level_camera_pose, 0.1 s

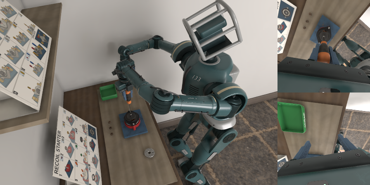R -163 868 1147, -1 100 0, 84 0 55, 92. L -137 775 835, -3 100 1, 83 2 55, 29. Base. Camera 1030, -6 67 74, 100 10 0
R459717537499600500584500555092 L466694459497600501583502555029 B500500500

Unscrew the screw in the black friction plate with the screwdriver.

L465694459497600500543502590001
